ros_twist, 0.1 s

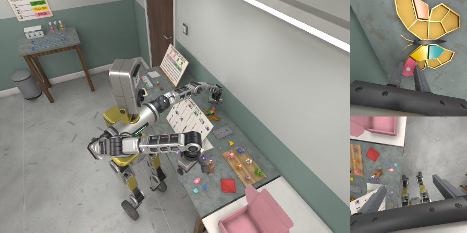R 489 -33 466, 0 0 -100, 0 -100 0, 110. L 116 766 20, 0 -1 -100, -78 -63 1, 26. Base. Camera 751 -415 1296, -46 50 -73, 73 68 0

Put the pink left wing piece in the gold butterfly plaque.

right_twist: {linear: {x: 0.000, y: 0.000, z: 0.000}, angular: {x: 0.00, y: 0.00, z: 0.00}}
right_gripper: {position: 0.110}
left_twist: {linear: {x: 0.000, y: 0.000, z: 0.000}, angular: {x: 0.00, y: 0.00, z: 0.00}}
left_gripper: {position: 0.036}
cmd_vel: {linear: {x: 0.000, y: 0.000}, angular: {z: 0.00}}
